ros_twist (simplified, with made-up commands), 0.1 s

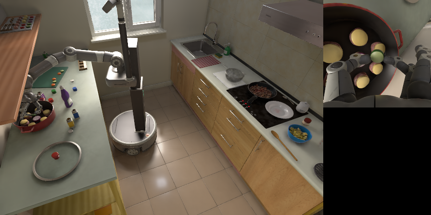R 654 547 93, -6 56 -83, 31 80 52, 30, tips 0 -28 158, 30 107 170, 0 26 159, -30 107 170. Base. Camera -294 1589 1122, -3 -73 -68, -100 4 0

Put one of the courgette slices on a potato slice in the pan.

twist: {linear: {x: 0.031, y: 0.082, z: 0.038}, angular: {x: -0.31, y: -0.14, z: 0.14}}
gripper: {position: 0.016}
thumb: {thumb_x: 0.000, thumb_y: 0.000, thumb_z: 0.000}
index: {index_x: 0.000, index_y: 0.000, index_z: 0.000}
middle: {middle_x: 0.000, middle_y: 0.000, middle_z: 0.000}
ring: {ring_x: 0.000, ring_y: 0.000, ring_z: 0.000}
cmd_vel: {linear: {x: 0.000, y: 0.000}, angular: {z: 0.00}}
